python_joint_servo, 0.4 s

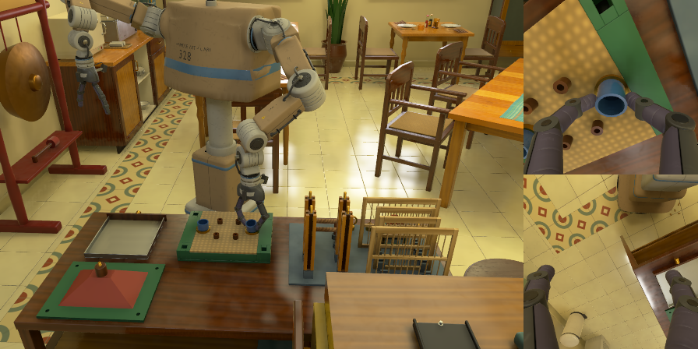R joints 126 41 -128 119 -67 17 73, 345 -303 328, 0 -1 -100, 0 100 -1, 126, tips 0 -74 146, 0 74 147. L joints 64 50 -100 86 -58 -15 35, 343 377 69, 1 0 -100, -2 100 0, 30, tips 0 24 145, 0 -23 146. Torso joints 735. Base. Camera 1290 1042 854, -74 -49 -47, -55 84 -1
right.servo_j([2.193, 0.715, -2.228, 2.082, -1.163, 0.292, 1.273])
right.gripper.move(0.126)
right.move_thumb(0.000, -0.074, 0.146)
right.move_index(0.000, 0.074, 0.147)
left.servo_j([1.112, 0.869, -1.741, 1.505, -1.017, -0.264, 0.612])
left.gripper.move(0.030)
left.move_thumb(0.000, 0.024, 0.145)
left.move_index(0.000, -0.023, 0.146)
torso.move(0.735)
base.move(0.000, 0.000, 0.000)

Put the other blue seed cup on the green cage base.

right.servo_j([2.192, 0.714, -2.228, 2.081, -1.163, 0.293, 1.272])
left.servo_j([1.106, 0.868, -1.743, 1.502, -1.015, -0.263, 0.610])
left.gripper.move(0.045)
left.move_thumb(0.000, 0.032, 0.146)
left.move_index(0.000, -0.031, 0.146)
